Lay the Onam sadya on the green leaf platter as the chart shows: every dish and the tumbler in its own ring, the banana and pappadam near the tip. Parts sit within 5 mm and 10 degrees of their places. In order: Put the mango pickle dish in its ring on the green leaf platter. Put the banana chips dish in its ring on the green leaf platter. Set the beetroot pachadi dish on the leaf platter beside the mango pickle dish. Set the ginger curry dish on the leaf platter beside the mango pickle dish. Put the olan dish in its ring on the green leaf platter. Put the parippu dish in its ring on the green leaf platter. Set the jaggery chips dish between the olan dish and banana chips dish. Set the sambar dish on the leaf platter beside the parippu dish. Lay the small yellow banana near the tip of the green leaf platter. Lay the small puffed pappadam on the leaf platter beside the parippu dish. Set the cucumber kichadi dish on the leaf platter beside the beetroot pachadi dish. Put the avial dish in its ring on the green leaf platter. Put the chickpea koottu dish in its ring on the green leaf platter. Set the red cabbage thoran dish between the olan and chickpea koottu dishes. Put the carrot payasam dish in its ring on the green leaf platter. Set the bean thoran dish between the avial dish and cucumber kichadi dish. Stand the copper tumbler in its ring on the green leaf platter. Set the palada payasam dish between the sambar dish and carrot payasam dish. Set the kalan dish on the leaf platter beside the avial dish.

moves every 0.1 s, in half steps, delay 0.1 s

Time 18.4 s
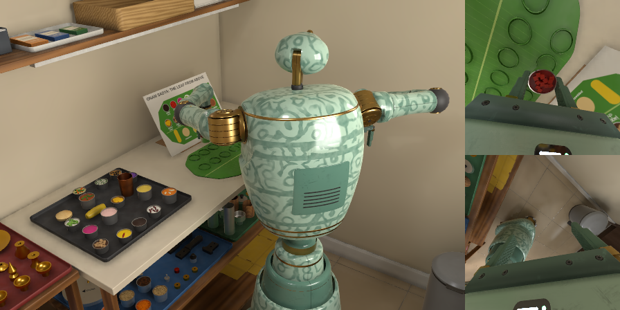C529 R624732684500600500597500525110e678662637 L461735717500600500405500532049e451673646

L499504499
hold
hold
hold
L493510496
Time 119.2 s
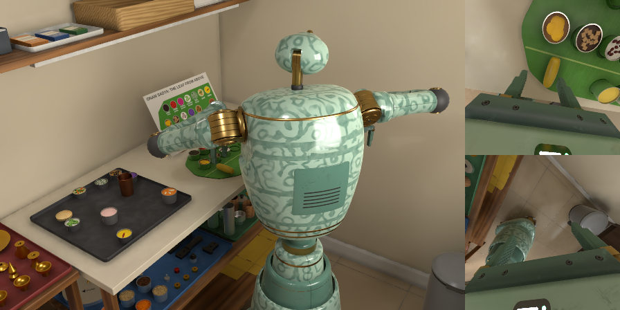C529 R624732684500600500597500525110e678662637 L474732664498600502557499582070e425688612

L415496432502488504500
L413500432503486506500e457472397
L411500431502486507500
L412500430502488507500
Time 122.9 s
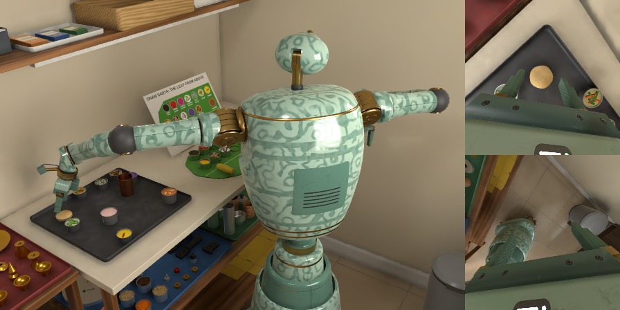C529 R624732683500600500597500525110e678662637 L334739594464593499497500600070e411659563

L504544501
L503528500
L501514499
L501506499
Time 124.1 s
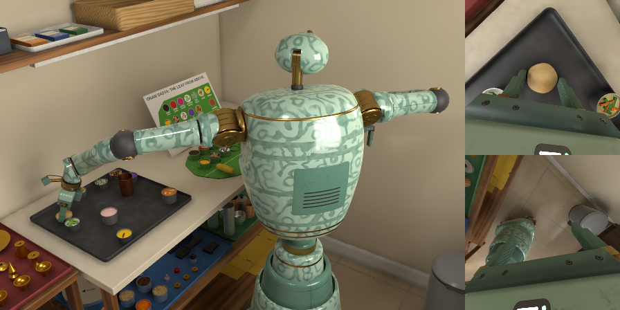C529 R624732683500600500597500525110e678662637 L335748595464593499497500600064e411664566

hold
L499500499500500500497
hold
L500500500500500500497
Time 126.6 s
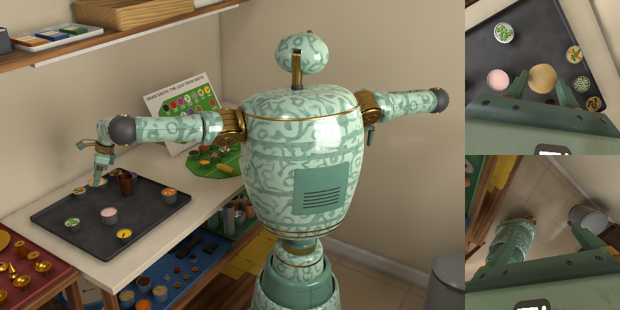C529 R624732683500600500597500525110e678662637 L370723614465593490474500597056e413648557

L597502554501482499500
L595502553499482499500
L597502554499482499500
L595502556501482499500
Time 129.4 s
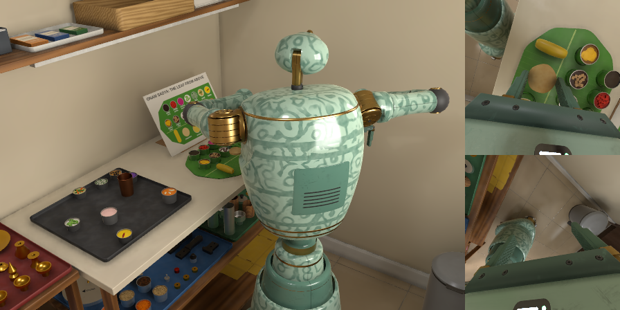C529 R624732684500600500597500525110e678662637 L495734686483593468412500547056e458676648

hold
hold
hold
hold
L501512499
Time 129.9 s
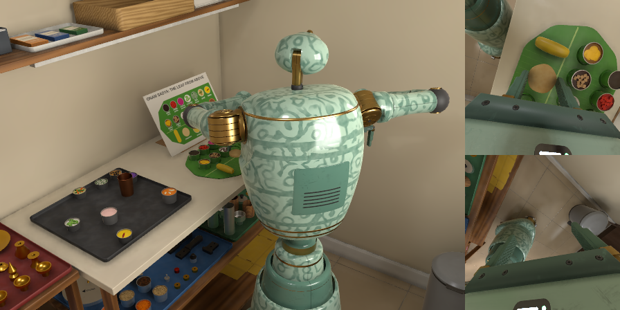C529 R624732683500600500597500525110e678662637 L495736686483593468412500547056e458676648

L501528499e505528494
L503542497
L501548499
L501542499
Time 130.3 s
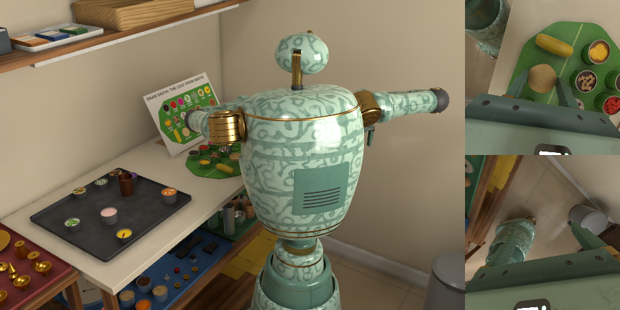C529 R624732683500600500597500525110e678662637 L495743685483593468412500547056e460683647

L501528499
L501516499
L500506500501500499514
hold
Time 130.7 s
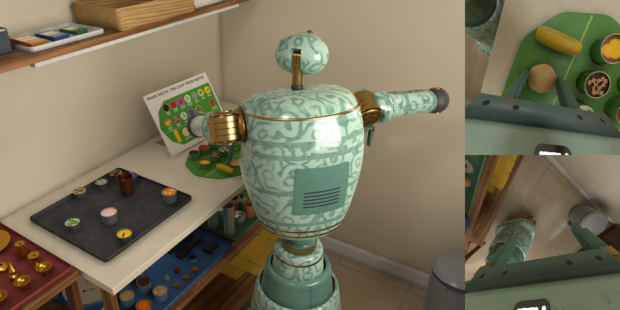C529 R624732683500600500597500525110e678662637 L495748685483593468412500547070e461686646

hold
hold
hold
hold
L499486499
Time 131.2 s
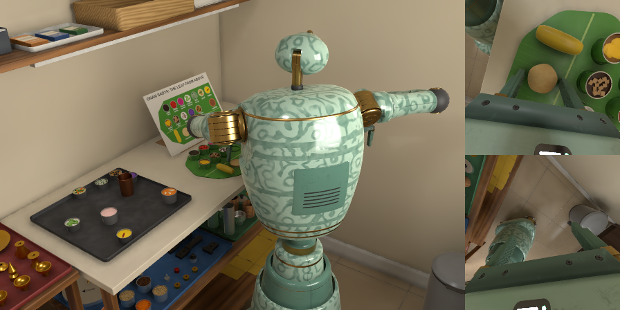C529 R624732683500600500597500525110e678662637 L495749685484593468412501547070e461686646

L499468499501500501500
L497448497
L493436490499502501500
L478436480499504501500
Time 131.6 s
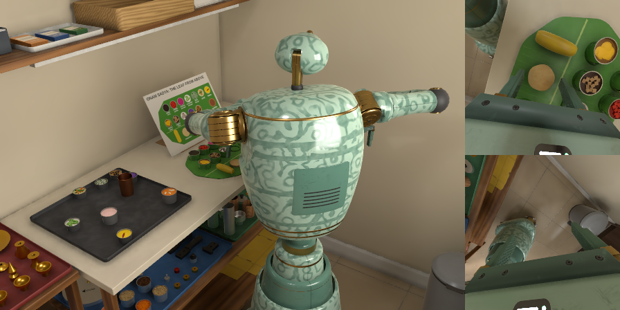C529 R624732683500600500597500525110e678662637 L494738685483594469412499548070e457679647

L465448467497508500497
L447468448497512500500e437480468
L432484435496514502497e426492453
L422494425496516502500e423496442
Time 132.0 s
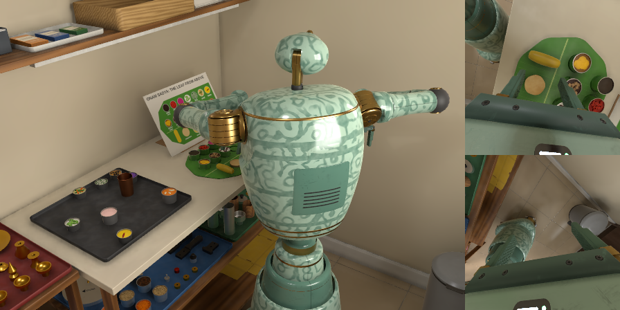C529 R624732684500600500597500525110e678662637 L483731674480593470416499555064e443674640

L419500422496518502500e423498434
L418500424496518502500e428498428
L417500425496518502500e432496423
L417498425496518502500e438496417
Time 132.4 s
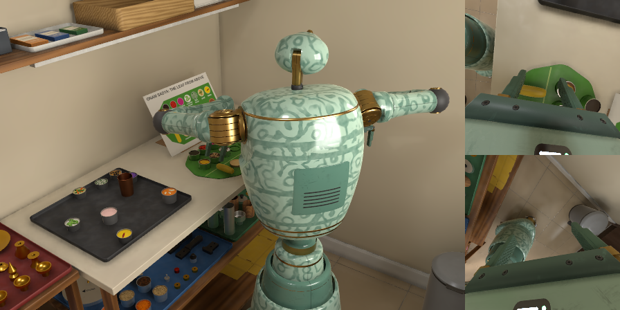C529 R624732683500600500597500525110e678662637 L468730660476593472424499564064e427673624

L414500425494518503500e443498409
L412500427497518503500
L412500427497518503500
L411498428497518503500
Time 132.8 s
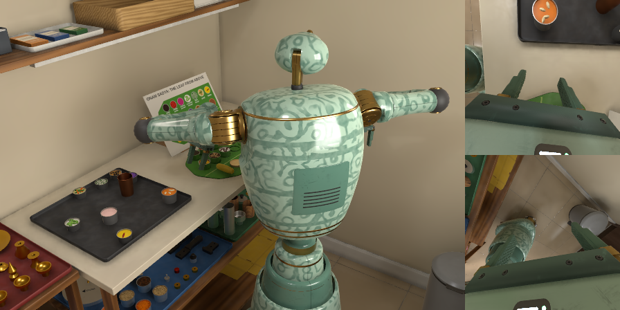C529 R624732683500600500597500525110e678662637 L446730642470592475435499576064e415672602

L412500430497518503500
L413500432497518503500
L413500432497518503500
L411500434497518503500
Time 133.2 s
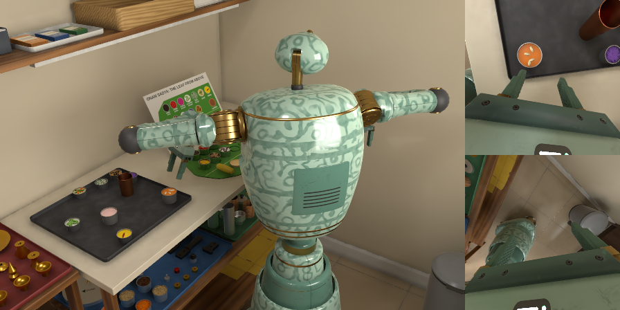C529 R624732683500600500597500525110e678662637 L430731629466591477444500583064e411666578

L410498435497518503500
L410498435499518501500
L411498437499518501500
L410498438500518503500
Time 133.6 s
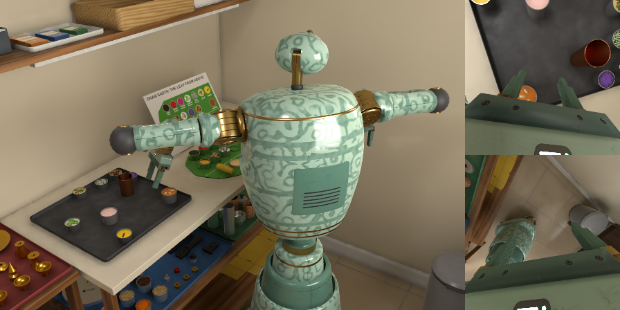C529 R624732683500600500597500525110e678662637 L407730612461590482458500591064e413654558

L409498440500518503500
L407498441499518501500e527464438
L409500443499518501500
L407500441500520503500
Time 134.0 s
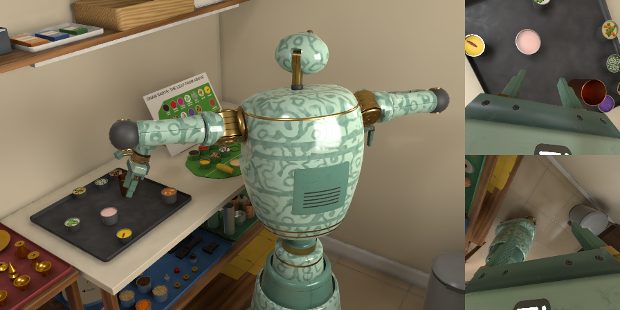C529 R624732683500600500597500525110e678662637 L386730599457589487470500596064e418645545

L406498443500520503500
L407498447500518503500e516492474
L407500447500518503500e512502478
L410500450500516503500
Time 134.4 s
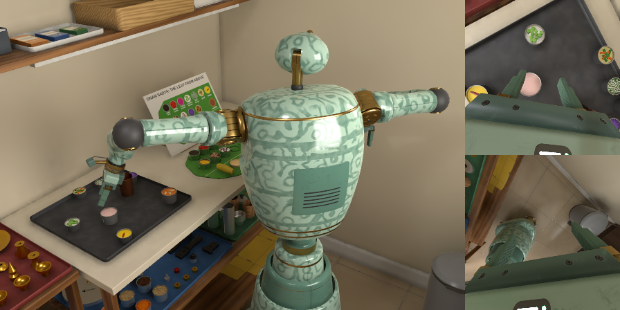C529 R624732683500600500597500525110e678662637 L368730588454589492483500599064e422643539

L419500455500514503500
L434502466500514503500
L447504472500510503500
L465508481500506500500
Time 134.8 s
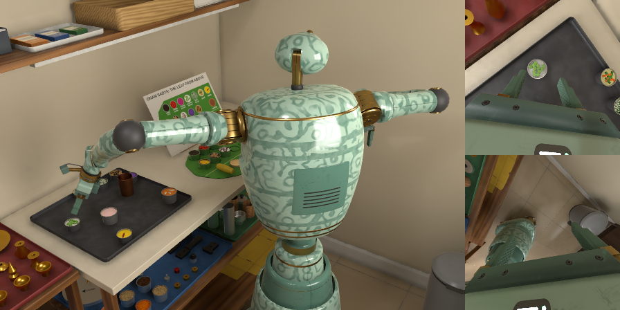C529 R624732683500600500597500525110e678662637 L351730579452588497494500600064e422644539

L478510491500504500500
L490508496
hold
hold
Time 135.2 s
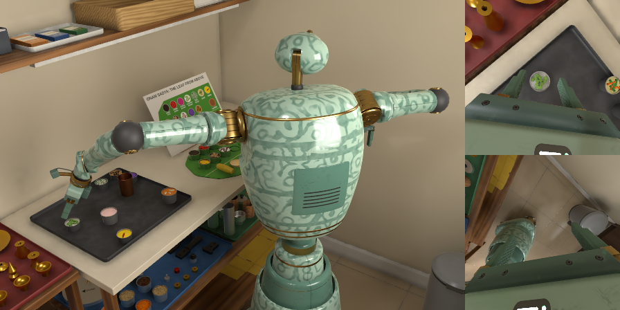C529 R624732683500600500597500525110e678662637 L347732577452587498496500600064e421645540

hold
hold
L501514501
L503530500
L503546500e489520515
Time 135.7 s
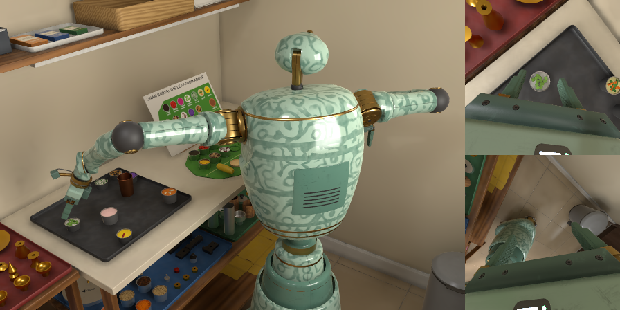C529 R624732683500600500597500525110e678662637 L347734577451587498496500600064e420646542

L503554500e488528516
L501546501e489520517
L501530499
L503516500
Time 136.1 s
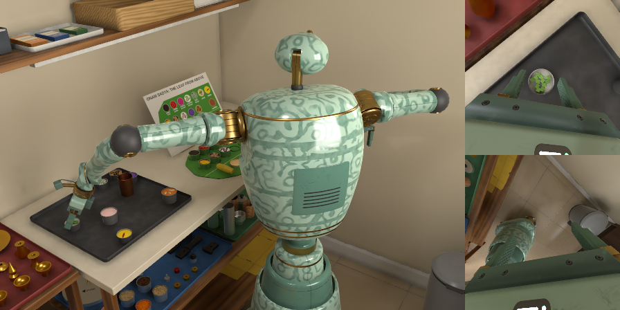C529 R624732683500600500597500525110e678662637 L347745577452587498496500600064e418650545

L501506499
L500502500
hold
hold
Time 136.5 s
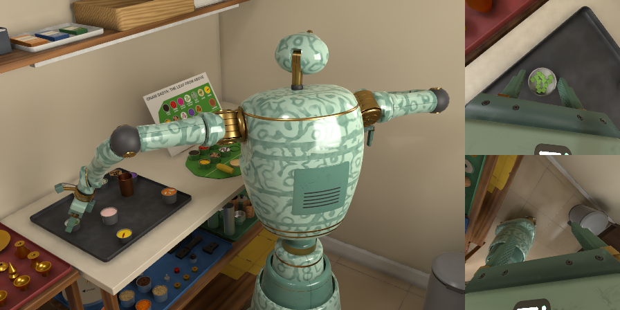C529 R624732683500600500597500525110e678662637 L347746577452587498496500600064e417651546

L500498500500500500480
hold
hold
hold
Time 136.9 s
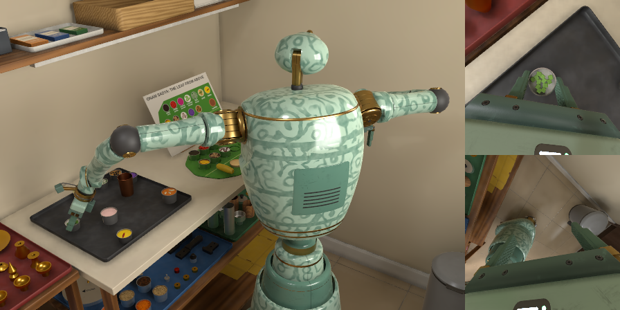C529 R624732683500600500597500525110e678662637 L347746577452587498496500600049e417651546

L500500500500500500492
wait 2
L501486499500500500490
L501468499
L503448500
L504434504500502500500
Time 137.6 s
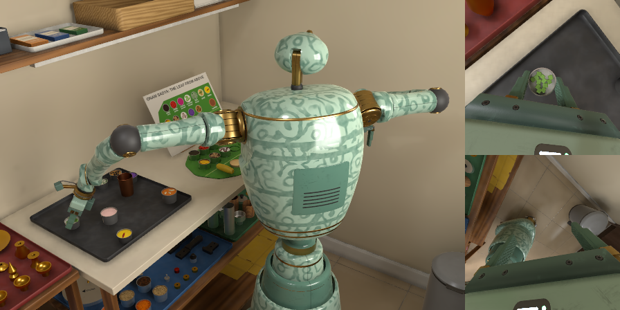C529 R624732683500600500597500525110e678662637 L348742577452587498496500600049e419648543

L513434507500504500500
L524446512500506500500
L540466521500510500500e519484474
L556484530500512500500e517492475
